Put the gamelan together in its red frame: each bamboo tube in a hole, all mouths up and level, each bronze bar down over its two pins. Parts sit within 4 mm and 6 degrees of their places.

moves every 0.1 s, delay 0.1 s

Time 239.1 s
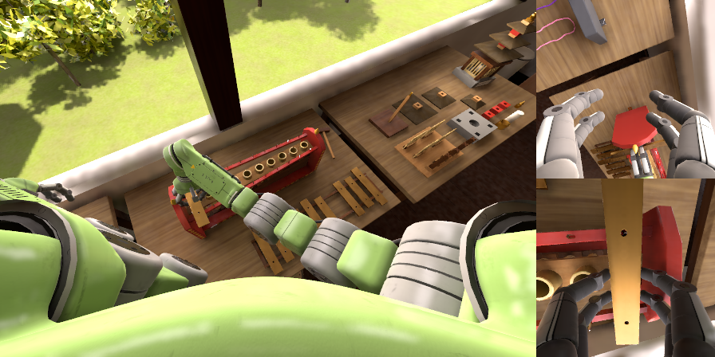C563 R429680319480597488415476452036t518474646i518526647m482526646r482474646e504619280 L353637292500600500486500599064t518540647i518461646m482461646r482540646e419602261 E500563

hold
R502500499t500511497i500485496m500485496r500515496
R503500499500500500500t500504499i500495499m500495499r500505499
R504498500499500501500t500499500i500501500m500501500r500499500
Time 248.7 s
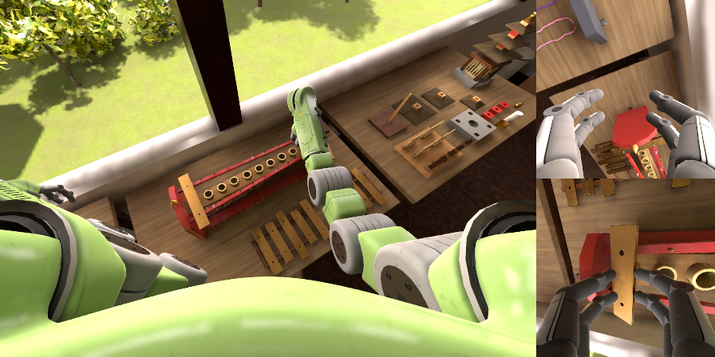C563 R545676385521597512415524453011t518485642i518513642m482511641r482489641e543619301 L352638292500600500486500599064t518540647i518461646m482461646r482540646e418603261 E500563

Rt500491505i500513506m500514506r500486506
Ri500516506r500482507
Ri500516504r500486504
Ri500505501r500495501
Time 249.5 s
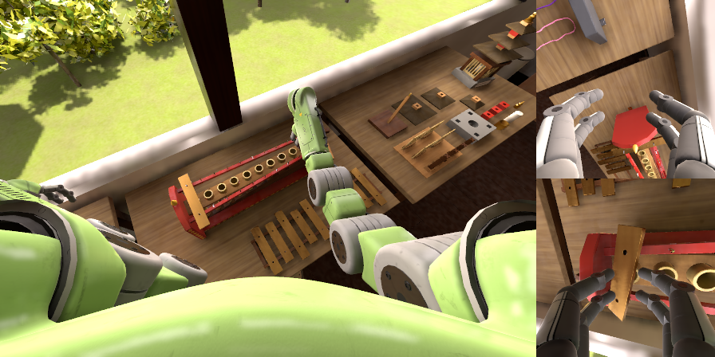C563 R545677385521597512415524452031t518477647i518524647m482522647r482477647e543619301 L352638292500600500486500599064t518540647i518461646m482461646r482540646e418603261 E500563

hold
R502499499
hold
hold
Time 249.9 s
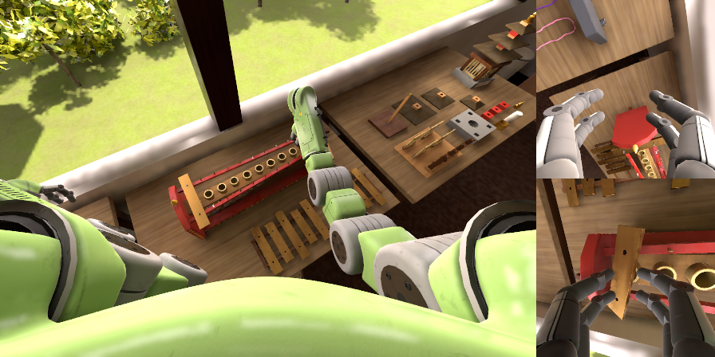C563 R545676385521597512415524452031t518477647i518524647m482522647r482477647e543619301 L352638292500600500486500599064t518540647i518461646m482461646r482540646e418603261 E500563

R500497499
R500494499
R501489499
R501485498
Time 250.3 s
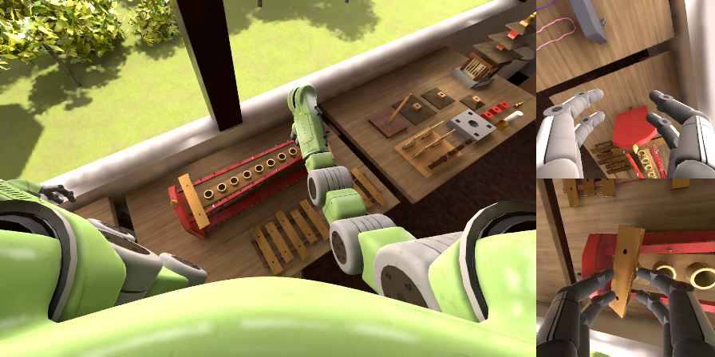C563 R545675385521597512416524452031t518477647i518524647m482522647r482477647e543618301 L352638292500600500486500599064t518540647i518461646m482461646r482540646e418603261 E500563

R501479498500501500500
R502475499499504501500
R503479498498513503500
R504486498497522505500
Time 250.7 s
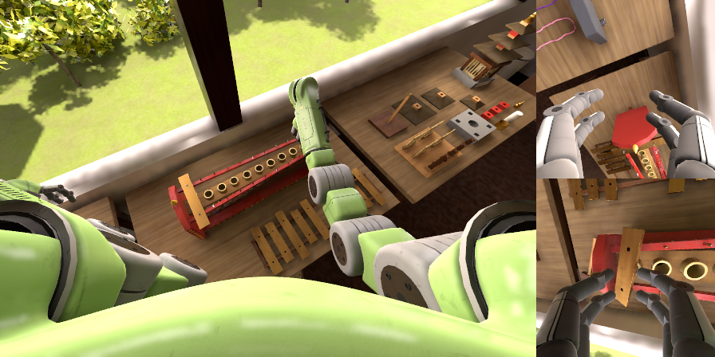C563 R545665385521597511413523457031t518477647i518524647m482522647r482477647e543615303 L352638292500600500486500599064t518540647i518461646m482461646r482540646e418603261 E500563

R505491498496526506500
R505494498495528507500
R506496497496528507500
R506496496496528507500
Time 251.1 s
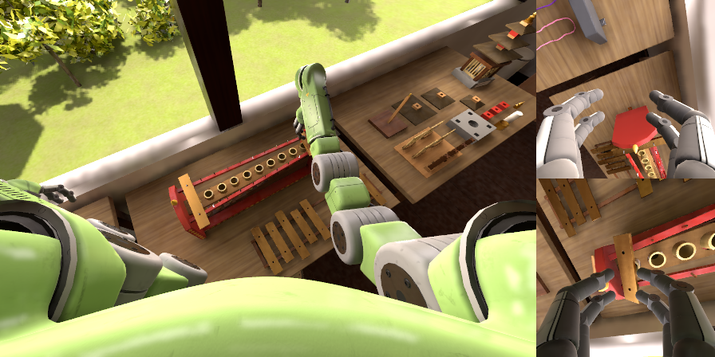C563 R546662384513599498401513493031t518477647i518524647m482522647r482477647e546609309 L352638292500600500486500599064t518540647i518461646m482461646r482540646e418603261 E500563

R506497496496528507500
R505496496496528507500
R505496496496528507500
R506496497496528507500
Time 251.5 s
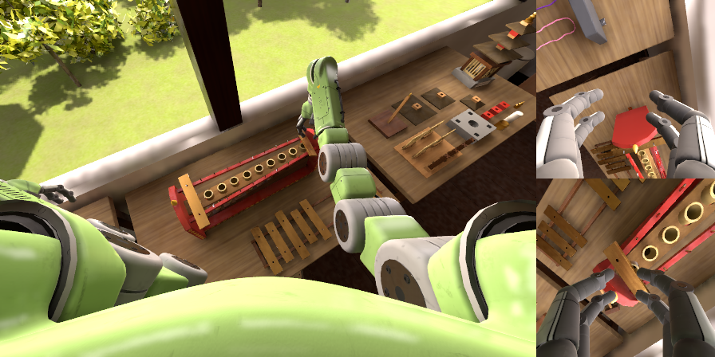C563 R548661382500599489406504535031t518477647i518524647m482522647r482477647e550607312 L352638292500600500486500599064t518540647i518461646m482461646r482540646e418603261 E500563

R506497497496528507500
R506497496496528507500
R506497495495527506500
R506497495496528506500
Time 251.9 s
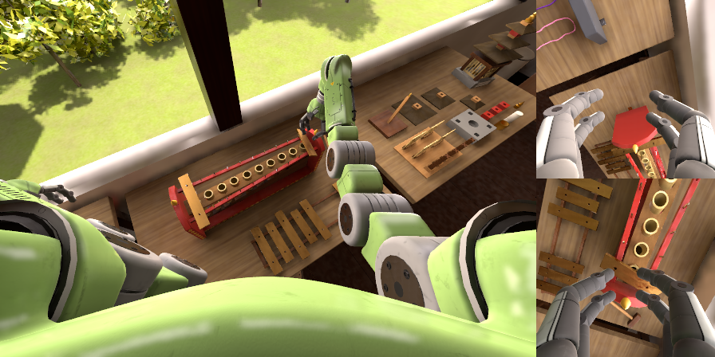C563 R549660381484598486429499571031t518477647i518524647m482522647r482477647e556607313 L352638292500600500486500599064t518540647i518461646m482461646r482540646e418603261 E500563

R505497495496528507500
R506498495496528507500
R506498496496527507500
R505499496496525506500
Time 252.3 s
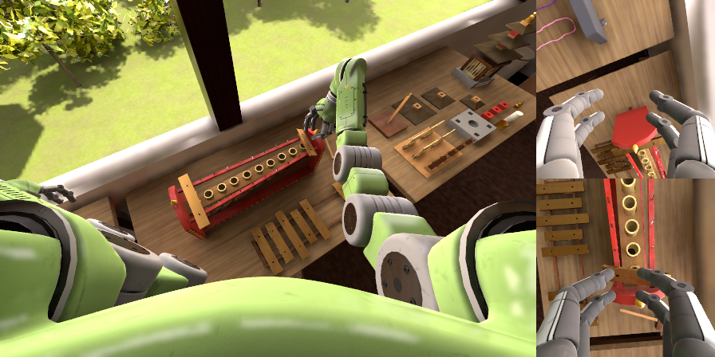C563 R551659380470595490465499594031t518477647i518524647m482522647r482477647e560612310 L352638292500600500486500599064t518540647i518461646m482461646r482540646e418603261 E500563

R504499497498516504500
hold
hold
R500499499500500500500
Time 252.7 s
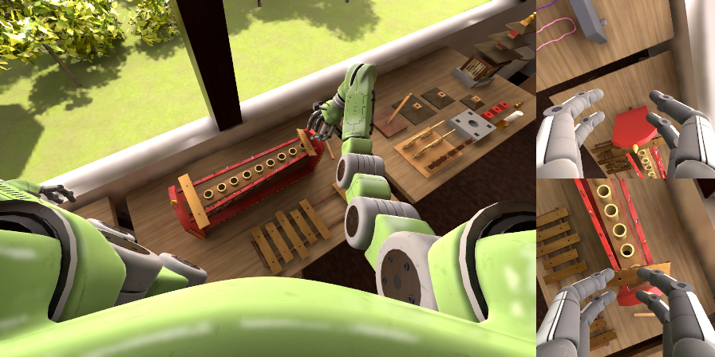C563 R552659379464593494484500599031t518477647i518524647m482522647r482477647e562614308 L352638292500600500486500599064t518540647i518461646m482461646r482540646e417603261 E500563

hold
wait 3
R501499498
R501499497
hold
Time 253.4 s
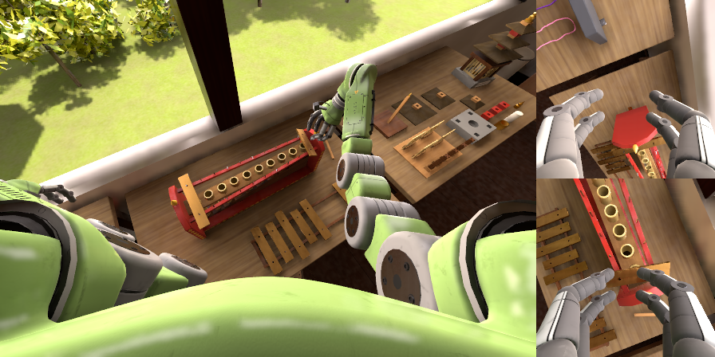C563 R552659379464593494484500599031t518477647i518524647m482522647r482477647e562614308 L352638292500600500486500599064t518540647i518461646m482461646r482540646e418603261 E500563

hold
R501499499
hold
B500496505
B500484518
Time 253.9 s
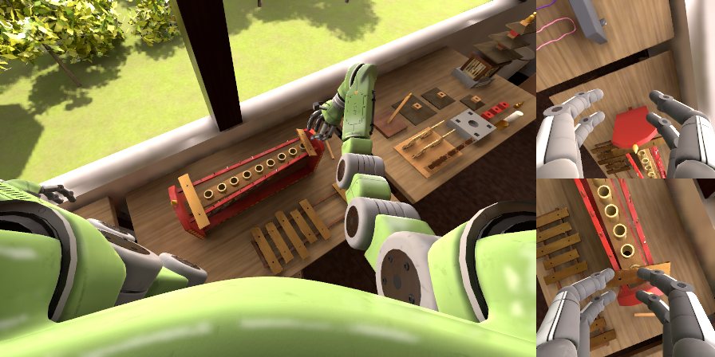C563 R552659379464593494484500599031t518477647i518524647m482522647r482477647e562614308 L352638292500600500486500599064t518540647i518461646m482461646r482540646e418603261 E500563

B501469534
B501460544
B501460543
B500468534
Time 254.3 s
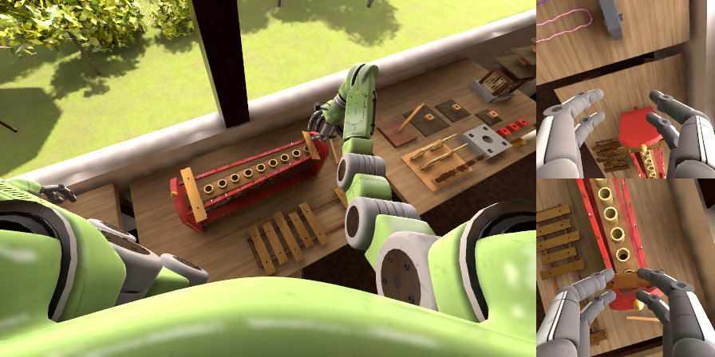C563 R553659379463593494484500599031t518477647i518524647m482522647r482477647e563614308 L353638292500600500486500599064t518540647i518461646m482461646r482540646e419603261 E500563

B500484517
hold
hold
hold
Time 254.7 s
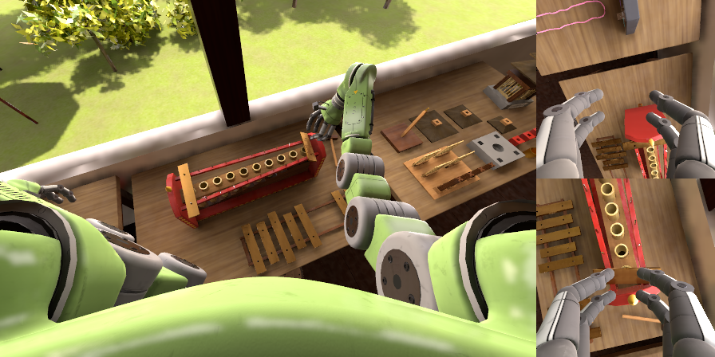C563 R550659379463593494484500599031t518477647i518524647m482522647r482477647e560614308 L351638292500600500486500599064t518540647i518461646m482461646r482540646e415604261 E500563

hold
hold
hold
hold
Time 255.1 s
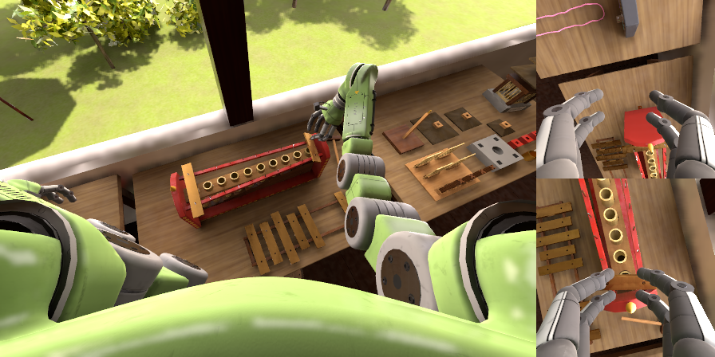C563 R552659379464593494484500599031t518477647i518524647m482522647r482477647e562614308 L353638292500600500486500599064t518540647i518461646m482461646r482540646e418603261 E500563

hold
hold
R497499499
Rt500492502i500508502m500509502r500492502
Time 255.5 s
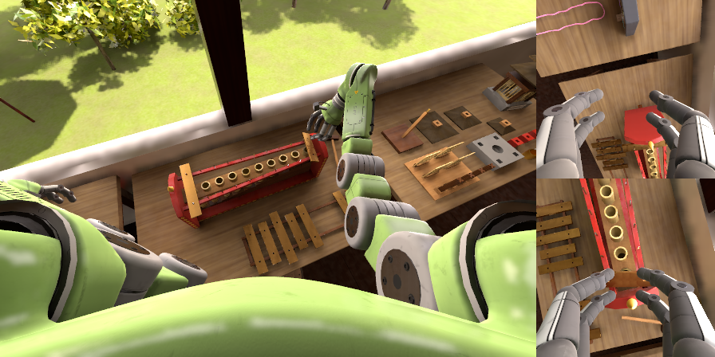C563 R552659379464593494484500599031t518477647i518524647m482522647r482477647e562614308 L352638292500600500486500599064t518540647i518461646m482461646r482540646e418603261 E500563

Rt500467502i500532502m500532502r500468502
Rt500444494i500555495m500556495r500445495
Rt500440483i500563483m500564483r500437483
Rt500458480i500545481m500547481r500454481
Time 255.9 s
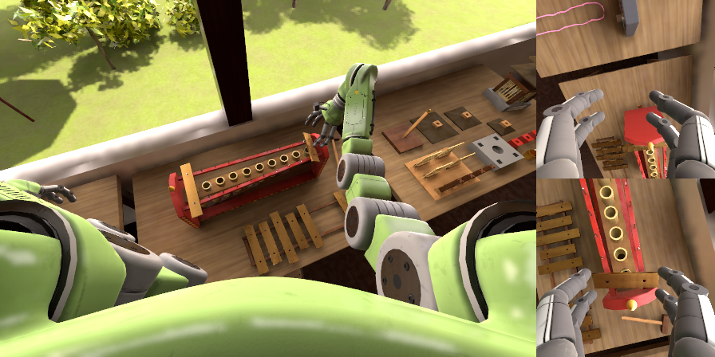C563 R552659379464593494484500599126t518421642i518576645m482576645r482425644e562614308 L352638292500600500486500599064t518540647i518461646m482461646r482540646e417603261 E500563

Rt500478485i500526484m500526484r500473484
hold
hold
Rt500494494
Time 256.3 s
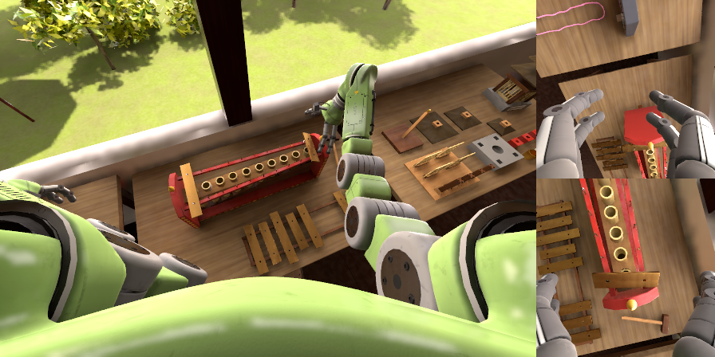C563 R552659379464593494484500599126t518401629i518601629m482601630r482398629e562614308 L352638292500600500486500599064t518540647i518461646m482461646r482540646e418603261 E500563

Rt500498498
Rt500500499m500499500r500501500
R501507499t500505504i500494504m500495504r500506504
R500519499m500496503r500506504
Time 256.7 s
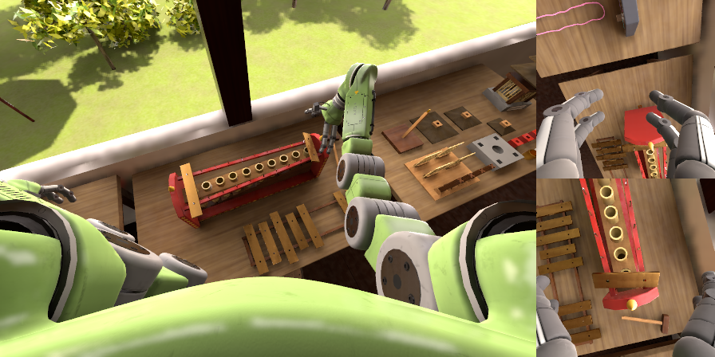C563 R552660379464593494484500599126t518400628i518601630m482598631r482401631e562615308 L352638292500600500486500599064t518540647i518461646m482461646r482540646e418603261 E500563

R500529499t500505504i500495503m500497502
R500535499t500503502i500496503m500494504r500506504
R501535499t500501501i500499500m500499500r500501500
R501531499t500503502i500496503m500497502r500504503
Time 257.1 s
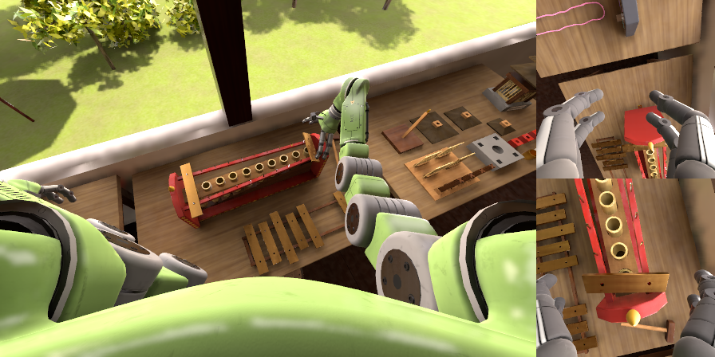C563 R552674379464593493483500599126t518405632i518595634m482593635r482407634e562618307 L352638292500600500486500599064t518540647i518461646m482461646r482540646e418603261 E500563

R501523499t500499500i500501499m500502498r500498498
R500516498t500499500
R501509498t500499499
hold
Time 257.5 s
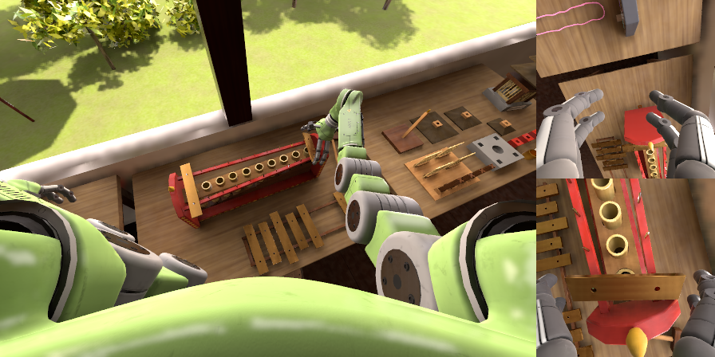C563 R551682379464593494483500599126t518405632i518595633m482595633r482406634e562618307 L352638292500600500486500599064t518540647i518461646m482461646r482540646e418603261 E500563

R501500499
hold
Rm500499500r500501500
R500500499t500505505i500494504m500493505r500507505
R499503498t500511509i500488508m500488508r500511508
R499503498t500512509i500488508r500505504
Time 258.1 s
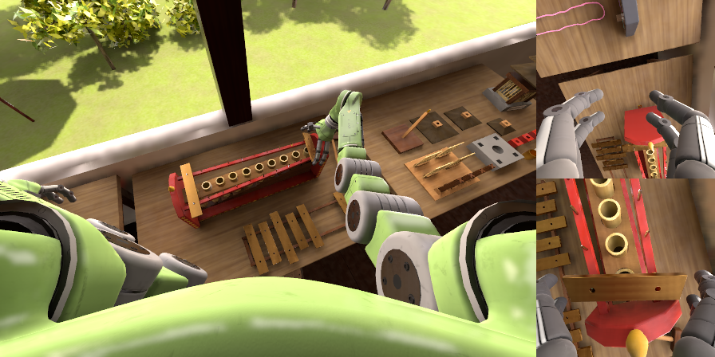C563 R551683379464593494484500599126t518408635i518593635m482591636r482410636e561618307 L352638292500600500486500599064t518540647i518461646m482461646r482540646e418603261 E500563

Rt500506504i500493505m500494504r500501500
Rt500503501i500494503m500493504r500508504
Rt500508503i500485506m500484507r500516507
Rt500514506i500477509m500475510r500525510
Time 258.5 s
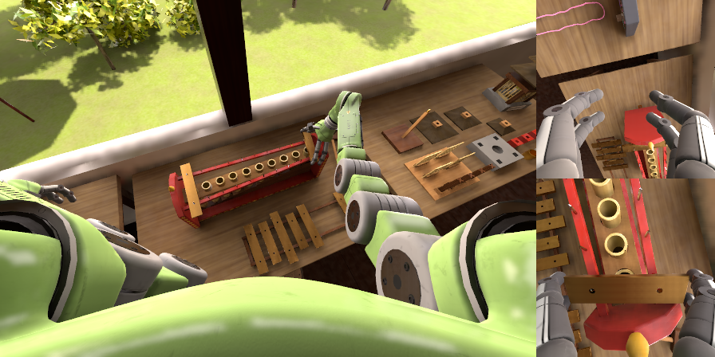C563 R551683380464593495484499599126t518413639i518588638m482588638r482413638e561619307 L352638292500600500486500599064t518540647i518461646m482461646r482540646e418603261 E500563

Rt500514506i500477509m500475510r500525510
Rt500514506m500476509r500525510
hold
hold
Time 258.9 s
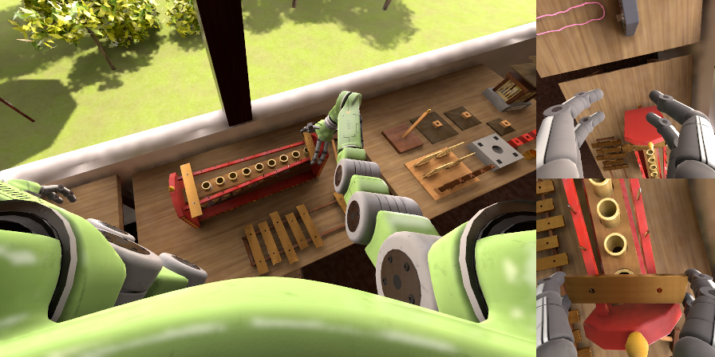C563 R551683380464593495484499599126t518414639i518586639m482586639r482413638e561619307 L352638292500600500486500599064t518540647i518461646m482461646r482540646e418603261 E500563

R500499497499500494500
R500497497500500487500
R499494498501499484500
R498492498501499483500
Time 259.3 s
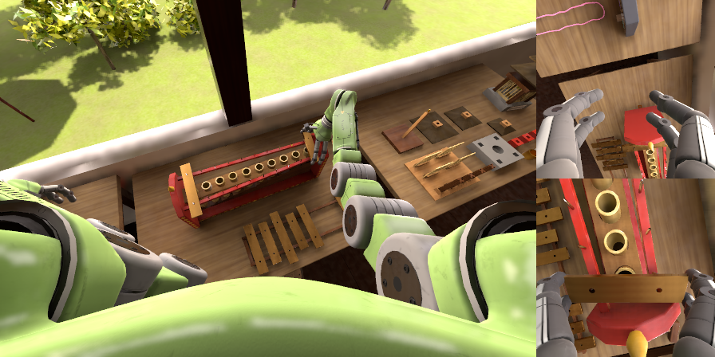C563 R551682379478598496484500599126t518414639i518586639m482586639r482414639e557621304 L352638292500600500486500599064t518540647i518461646m482461646r482540646e417603261 E500563

R497492498502497483500
R497492498503493485500
R497494498502490491500
R496496498501488496500
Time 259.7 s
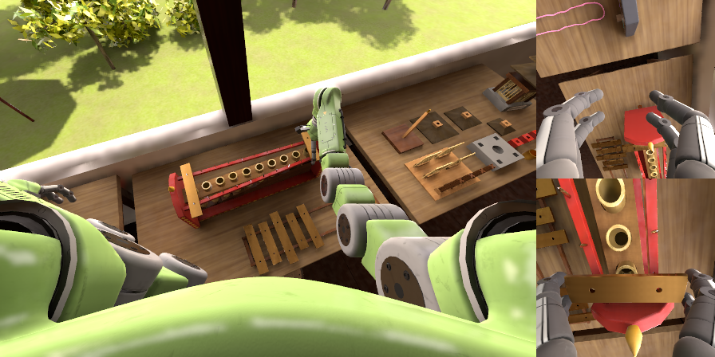C563 R551680379499600498475501597126t518414639i518586639m482586639r482414639e551623302 L352638292500600500486500599064t518540647i518461646m482461646r482540646e418603261 E500563

R497499498500489498500
R498500498500492499500
R500499499500496500500
hold
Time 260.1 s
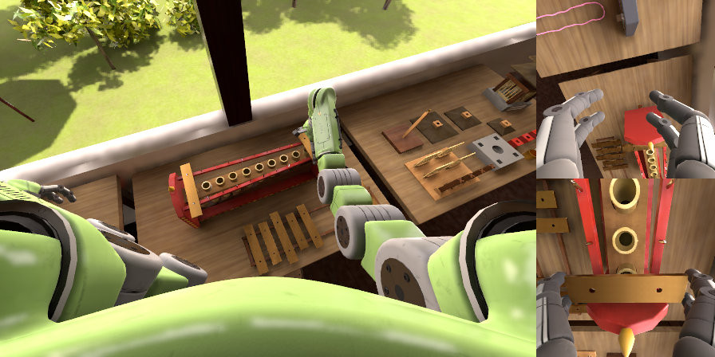C563 R549681378501600498463502593126t518414639i518586639m482586639r482414639e550623302 L352638292500600500486500599064t518540647i518461646m482461646r482540646e418603261 E500563

R501496499
hold
Ri500479508m500476509
hold
R501499499501500499500
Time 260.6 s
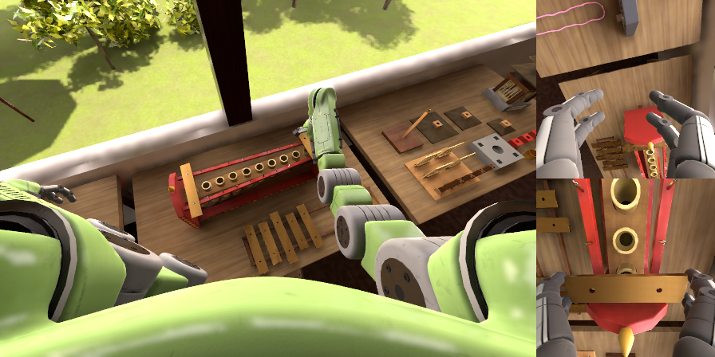C563 R549681378501600498463502593126t518414639i518586639m482586639r482413639e550623302 L352638292500600500486500599064t518540647i518461646m482461646r482540646e418603261 E500563

R500500499
R500503499500501499500
R501504499
R501506498
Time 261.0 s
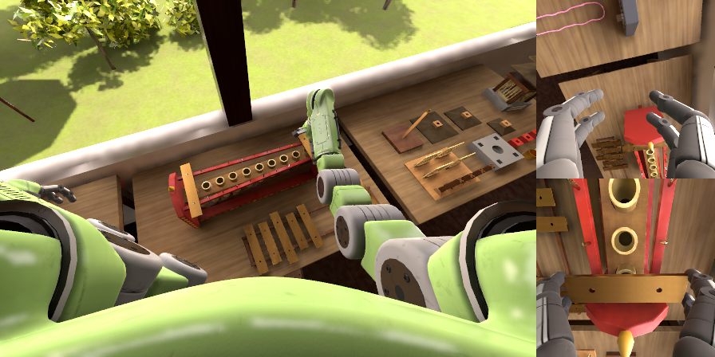C563 R549682378503600498464503593126t518414639i518586639m482586639r482413639e550623302 L352638292500600500486500599064t518540647i518461646m482461646r482540646e418603261 E500563

R501507498
R501505499
R501502499
R501500498
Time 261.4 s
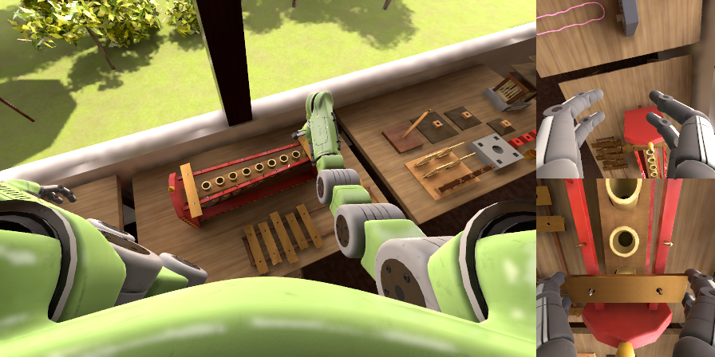C563 R549686378503600498464503593126t518414639i518586639m482586639r482413639e550623302 L352638292500600500486500599064t518540647i518461646m482461646r482540646e418603261 E500563

hold
R501498499
hold
R501499499t500510505i500486507m500482508r500519508
Rt500503502i500495503m500494503r500506503
Rt500499500i500501500m500501500r500499500
Rt500499499i500501499m500501499r500499499
Rt500499498i500501498m500501498r500499498
